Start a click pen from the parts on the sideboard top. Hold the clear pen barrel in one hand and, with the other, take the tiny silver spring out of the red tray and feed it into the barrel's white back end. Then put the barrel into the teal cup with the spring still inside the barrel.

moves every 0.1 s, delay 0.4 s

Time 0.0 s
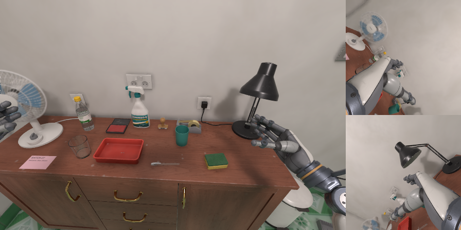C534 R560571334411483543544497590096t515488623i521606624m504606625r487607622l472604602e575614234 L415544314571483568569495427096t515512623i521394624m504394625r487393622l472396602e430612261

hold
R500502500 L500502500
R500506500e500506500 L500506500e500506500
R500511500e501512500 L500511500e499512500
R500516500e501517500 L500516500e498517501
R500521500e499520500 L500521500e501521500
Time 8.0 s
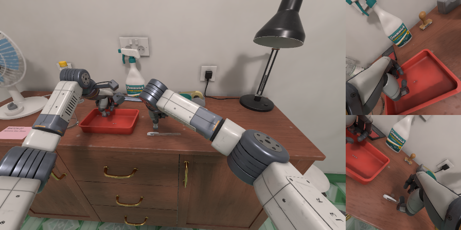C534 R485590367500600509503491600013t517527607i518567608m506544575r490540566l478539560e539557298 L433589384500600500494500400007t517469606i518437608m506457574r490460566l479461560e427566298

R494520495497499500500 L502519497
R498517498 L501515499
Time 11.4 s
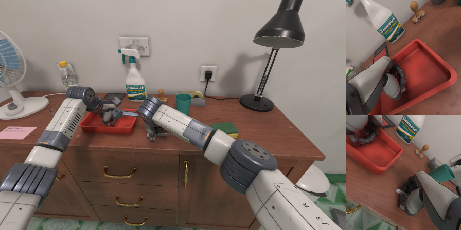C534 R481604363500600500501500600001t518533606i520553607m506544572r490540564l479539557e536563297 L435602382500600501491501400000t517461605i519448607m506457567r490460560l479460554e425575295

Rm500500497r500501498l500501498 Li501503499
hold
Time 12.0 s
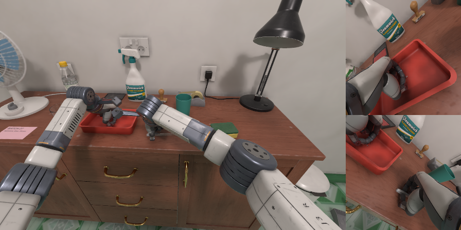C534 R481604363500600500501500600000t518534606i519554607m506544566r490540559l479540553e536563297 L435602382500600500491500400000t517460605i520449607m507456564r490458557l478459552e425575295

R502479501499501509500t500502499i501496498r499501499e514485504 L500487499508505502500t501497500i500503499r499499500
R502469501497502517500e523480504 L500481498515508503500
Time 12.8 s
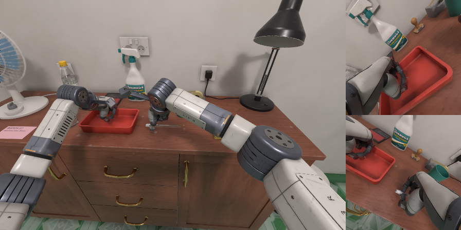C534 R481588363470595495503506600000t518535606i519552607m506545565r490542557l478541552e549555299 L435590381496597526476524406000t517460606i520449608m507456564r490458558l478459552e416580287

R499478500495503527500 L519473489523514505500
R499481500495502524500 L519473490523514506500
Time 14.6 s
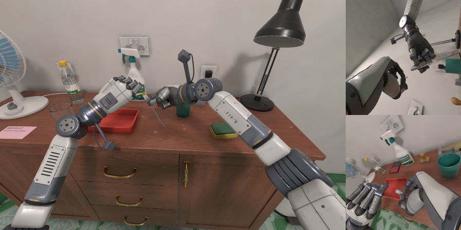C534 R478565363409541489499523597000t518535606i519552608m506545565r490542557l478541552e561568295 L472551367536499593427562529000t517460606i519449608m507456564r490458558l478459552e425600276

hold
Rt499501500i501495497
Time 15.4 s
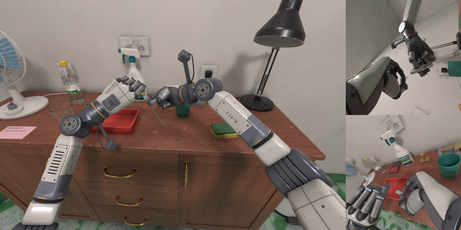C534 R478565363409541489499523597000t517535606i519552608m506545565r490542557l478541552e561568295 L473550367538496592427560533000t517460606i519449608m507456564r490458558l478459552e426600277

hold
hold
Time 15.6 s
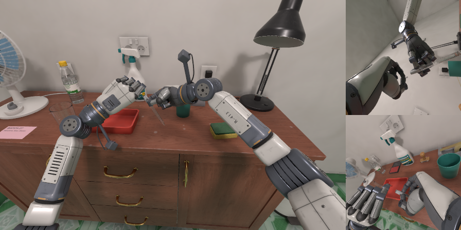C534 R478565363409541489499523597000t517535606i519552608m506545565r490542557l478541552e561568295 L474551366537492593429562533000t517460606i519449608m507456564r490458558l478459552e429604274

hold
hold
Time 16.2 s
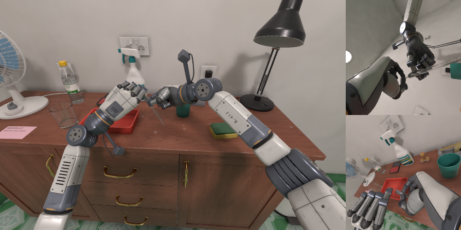C534 R477565363409541489499523597000t517535606i519552608m506545565r490542557l478541552e561568295 L475552365535489593431565533000t517460606i519449608m507456564r490458558l478459552e431606273

L501503497
L502504498
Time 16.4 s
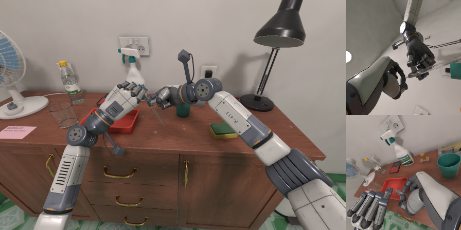C534 R477565363409541489499523597000t517535606i519552608m506545565r490542557l478541552e561568295 L475552365535489593431565533000t517460606i519449608m507456564r490458558l478459552e431606273

L502503500
L502503500
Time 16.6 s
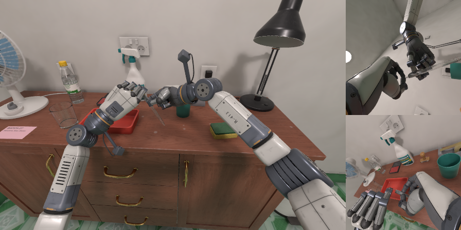C534 R477565363409541489499523597000t517535606i519552608m506545565r490542557l478541552e561568295 L475552365535489593431565533000t517460606i519449608m507456564r490458558l478459552e431606273

L501504500
hold
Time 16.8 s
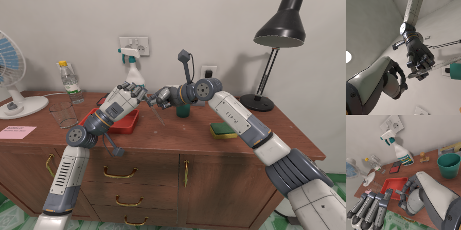C534 R477565363409541489499523597000t517535606i519552608m506545565r490542557l478541552e561568295 L475553364535489593431565533000t517460606i519449608m507456564r490458558l478459552e431607272

hold
hold
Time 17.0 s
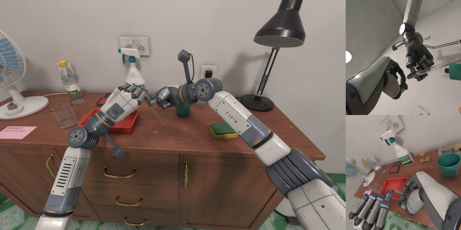C534 R477565363409541489499523597000t517535606i519552608m506545565r490542557l478541552e561568295 L475554364535489593431565533000t517460606i519449608m507456564r490458558l478459552e432607272

hold
hold
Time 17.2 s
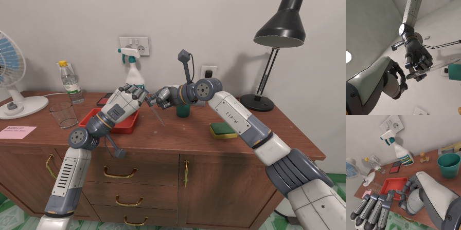C534 R478565363409541489499523597000t517535606i519552608m506545565r490542557l478541552e561568295 L476554364535489593431565533000t517460606i519449608m507456564r490458558l478459552e432607272

hold
hold
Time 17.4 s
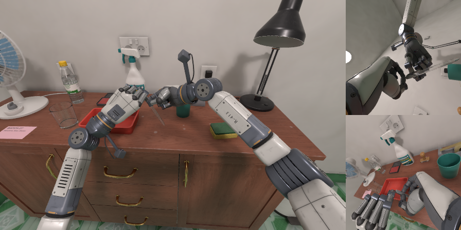C534 R478565363409541489499523597000t517535606i519552608m506545565r490542557l478541552e561568295 L476554364535489593431565533000t517460606i519449608m507456564r490458558l478459552e432607272

Lt501498499i500502499
Lt499500500i500501500
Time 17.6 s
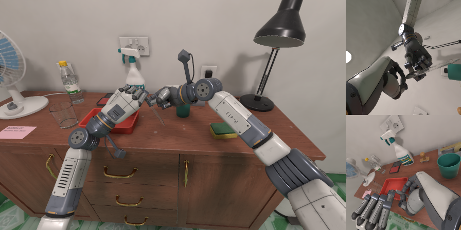C534 R478565363409541489499523597000t516535606i519552608m506545565r490542557l478541552e561568295 L476554364535489593431565533000t517460606i519449608m507456564r490458558l478459552e432607272

Lt500502500i500498500
Lt500505500i499495500
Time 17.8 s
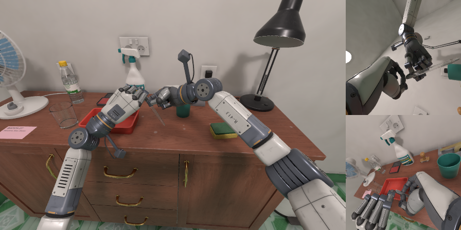C534 R478565363409541489499523597000t516535606i519552608m506545565r490542557l478541552e561568295 L476554364535489593431565533000t517460606i519449608m507456564r490458558l478459552e432607272

Lt501510500i499488500m500500502r500500502l500500502
Lt501507501i499490500m500502504r500500503l500500503
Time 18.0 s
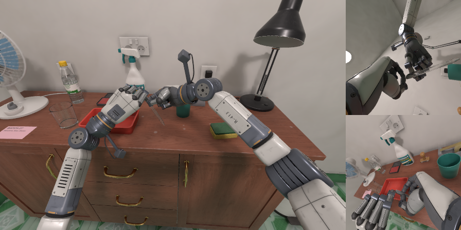C534 R478565363409541489499523597000t516535606i519552608m506545565r490542557l478541552e561568295 L476554364535489593431565533000t517460606i519449608m507456564r490458558l478459552e432607272

Lt500503500i499494500m500501507r500500504l500500503
Lm500500506r500502505l501502504
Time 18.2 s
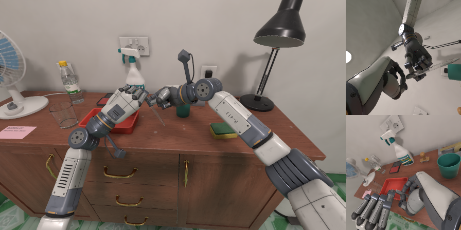C534 R478565363409541489499523597000t516535606i519552608m506545565r490542557l478541552e561568295 L476554364535489593431565533000t517460606i519449608m507456564r490458558l478459552e432607272

Lm500499505
Lm500500502r500502503l501501503
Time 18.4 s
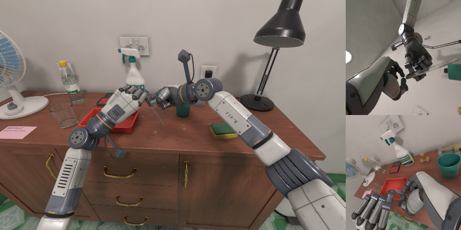C534 R478565363409541489499523597000t516535606i519552608m506545565r490542557l478541552e561568295 L476554364535489593431565533004t517467606i518441608m507456565r490458559l478459553e432607272

Rt501503499i501494496 Lm500500502r500500502
hold
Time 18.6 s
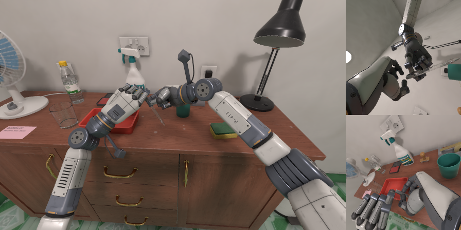C534 R478565363409541489499523597000t516534607i519552608m506545565r490542557l478541552e561568295 L476554364535489593431565533006t517468606i518438608m507457570r490458561l478459555e432607272

Ll500500501
hold
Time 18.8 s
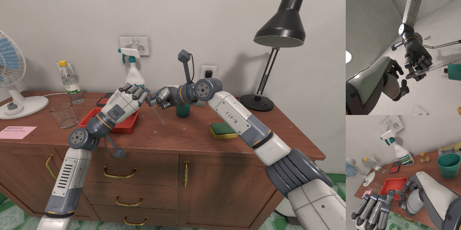C534 R477565363409541489499523597000t516534607i519551608m506545565r490542557l478541552e561568295 L476554364535489593431565533006t517468606i518438608m507456572r490460564l479461558e432607272

hold
hold
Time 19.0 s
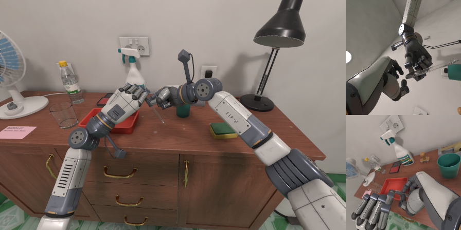C534 R478565363409541489499523597000t516534607i519551607m506545565r490542557l478541552e561568295 L476554364535489593431565533006t517468606i518437608m507457573r490460565l479461559e432607272

Le508503501
Rt502504498i501496498 Le514504501
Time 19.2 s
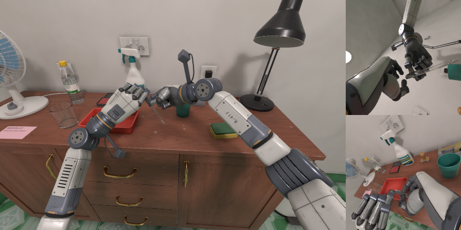C534 R478565363409541489499523597000t517534607i519550607m506545565r490542557l478541552e561568295 L476554364535489593431565533006t517468606i518437608m507457574r490460566l478461559e432607272

L497497499499499500500
Rt501505497i501497499 L489491498497498499500e495498500
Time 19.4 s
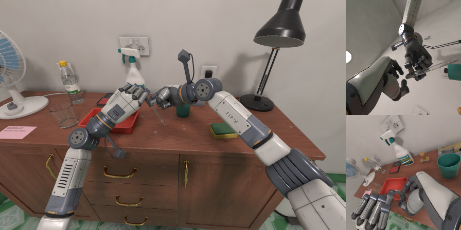C534 R478565363409541489499523597000t517534607i519550607m506545565r490542557l478541552e561568295 L476554364535489593431565533006t517468606i518437608m507457574r490460566l478461559e432607272

R502497502500502501500 L481485497493498497500e483495499
R507491506500505503500 L474480496489496495500e469488497
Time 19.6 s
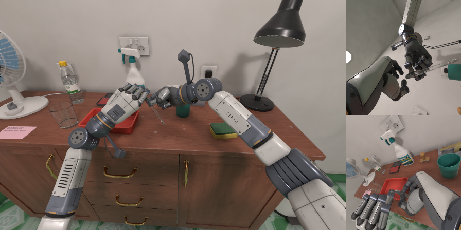C534 R478565363409541489499523597000t517534607i519550607m506545565r490542557l478541552e561568295 L475554364535490593431565533006t517468606i518437608m507457574r490460566l478461560e433608272

R513484512501509506500 L473480496487495494500e461483495
R519477517502514509500 L478484498486495493500e461480494
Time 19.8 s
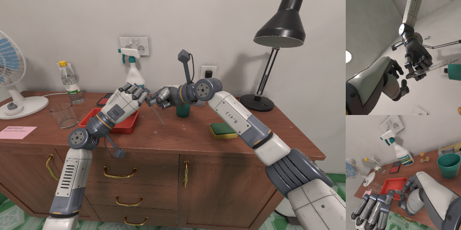C534 R477565363409541489499523597000t517534607i520550607m506545565r490542557l478541552e561568295 L474554364534491594431565532006t517468606i518437608m507457574r490460566l478461560e434608272

R524473521502517511500 L483489499486495493500e465478494
R525472523503518512500 L485489499486496493500e472478496
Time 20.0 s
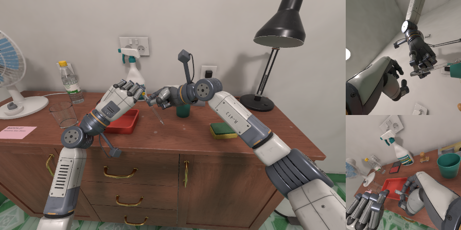C534 R478564364409539491501523597000t517534607i520551608m506545565r490542557l478541552e562567295 L470550363532496595432569526006t517468606i518437608m507457574r490460566l478461560e428605272

R526477525503517512500t501503499i500495497 L485489499486496493500e482483499
R528485527502516511500 L485491500486495493500e492489503
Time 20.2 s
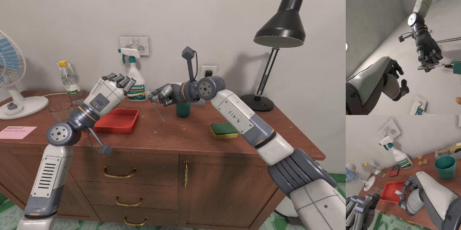C534 R481560368406535499508523597000t517535606i520551608m506545565r490542557l478541552e564567295 L464546362528505596434574516006t517468606i518437608m507457574r490460566l478461560e419601271

R531492530501516511500 L485490501486495493500
R531497531502515510500 L484490501485495493500
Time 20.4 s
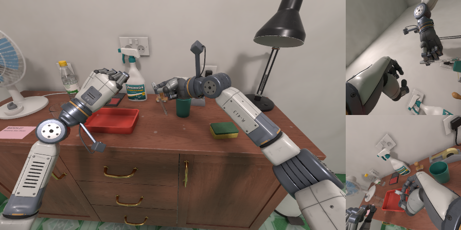C534 R485555371405528509516522596000t517535606i520551608m506545565r490542557l478541552e565567294 L461545362525512596437577508006t517468606i518437608m507457574r490460566l478461560e415598270

R530501532502514509500 L484491501485495493500
R530502532502514509500 L484491501485495493500
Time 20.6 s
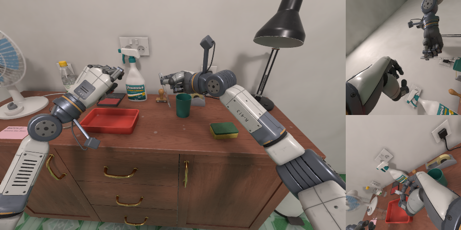C534 R493548379405517525529522593000t517535606i520551608m506545565r490542557l478541552e566567294 L457543362523523595441581495006t517468606i518437608m507457574r490460566l478461560e410594270

R529503530501513508500i501494496 L485491501486495494500
R527503527501511507500 L486491501488495494500
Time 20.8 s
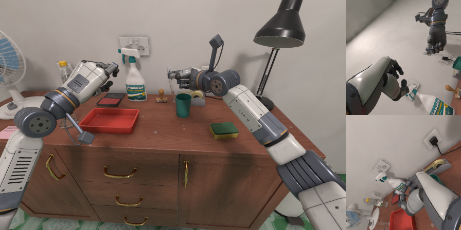C534 R500547386407510536538523590000t517535606i519551608m506545565r490542557l478541552e566568294 L453541362521532593446582484006t517468606i518437608m507457574r490460566l478461560e410592272

R521502522501509506500 L489493501489496495500
R515501517501508505500 L491495500492497496500
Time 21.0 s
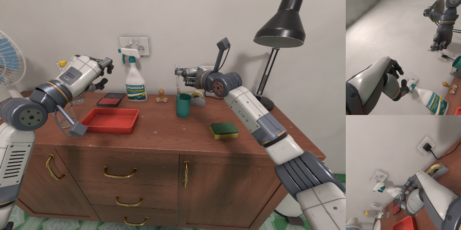C534 R506546393411503546545525586000t517535606i519551608m506545565r490542557l478541552e564568294 L450539362519541589451583472006t517468606i518437608m507457574r490460566l478461560e410589274

R509500510501505503500 L494497500495498498500
R504501504
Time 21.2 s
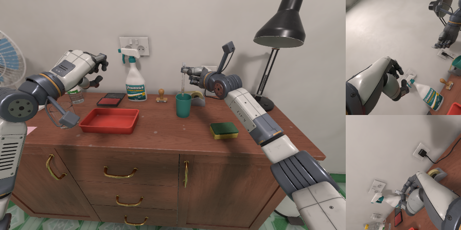C534 R512547399415498552550526582000t517535606i519551608m506545565r490542557l478541552e563568295 L447538362518547586454582464006t517468606i518437608m507457574r490460566l478461560e409587276

L500499500
R500500500
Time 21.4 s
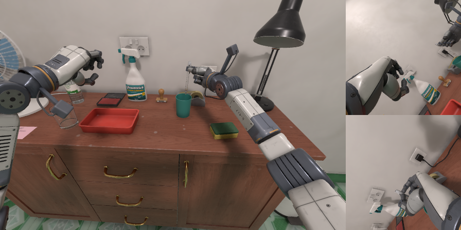C534 R517547405420493559555528578000t517535606i519551608m506545565r490542557l478541552e560567296 L444536362517555582460579455006t517468606i518437608m507457574r490460566l478461560e408583278

hold
R500504500
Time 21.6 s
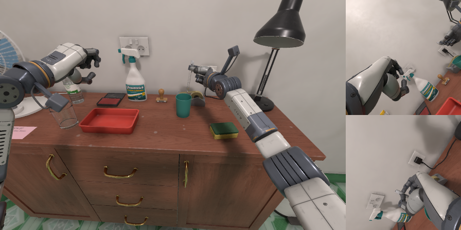C534 R519547406421491561557529577000t517535606i519551608m506545565r490542557l478541552e559566296 L443536362517557580461579452006t517468606i518437608m507457574r490460566l478461560e408582278

R500513498
R500524496
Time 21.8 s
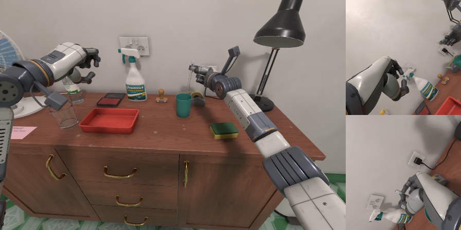C534 R519547407421491561557529577000t517535606i519551608m506545565r490542557l478541552e559566296 L443536362517557580461579452006t517468606i518437608m507457574r490460566l478461560e408582278

R500531495
R499534494
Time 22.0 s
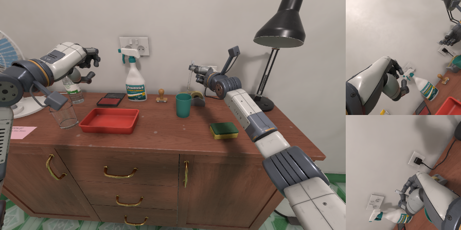C534 R519547407421491561557529577000t517535606i519551608m506545565r490542557l478541552e559566296 L443536362517557580461579452006t517468606i518437608m507457574r490460566l478461560e408582278

R499534495
R499530496
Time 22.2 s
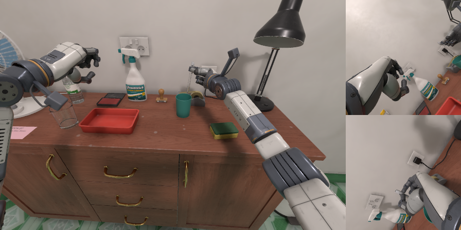C534 R519550406421491561557529577000t517535606i519551608m506545565r490542557l478541552e560568296 L443536362517557580461579452006t517468606i518437608m507457574r490460566l478461560e408582278

R499524497
R498516498
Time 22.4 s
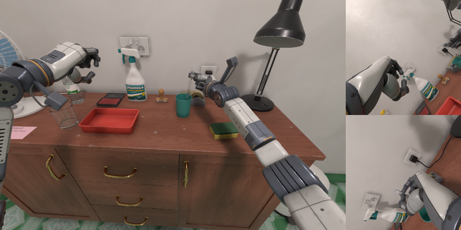C534 R519556405421492561557529577000t517535606i519551608m506545565r490542557l478541552e560573294 L443536362517557580461579452006t517468606i518437608m507457574r490460566l478461560e408582278

R499511499
R499507499
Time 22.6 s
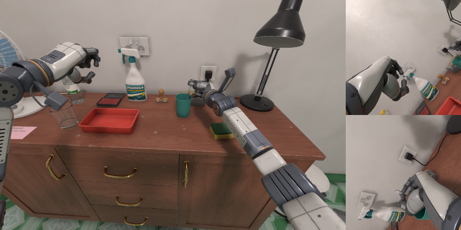C534 R519564404421491561557529577000t517535606i519551608m506545565r490542557l478541552e561577292 L443536362517557580461579452006t517468606i518437608m507457574r490460566l478461560e408582278

R500505499
hold
